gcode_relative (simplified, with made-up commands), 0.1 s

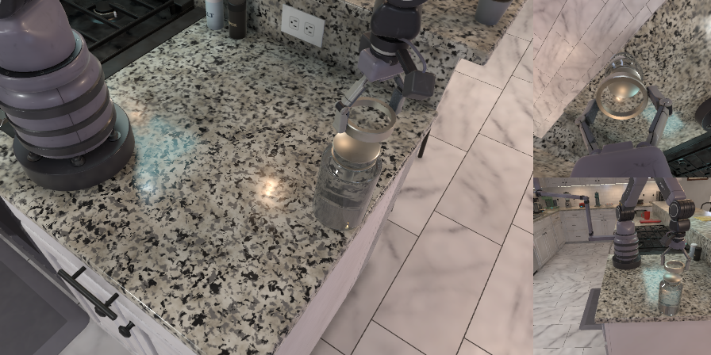R 472 177 221, 0 0 -100, -48 -88 0, 76. Camera 600 -259 612, -35 53 -77, 81 58 3

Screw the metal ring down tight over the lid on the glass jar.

G91 G1 X-0.5 Y-0.5 Z-1.2 A0.0 B0.0 C0.0 S66.3
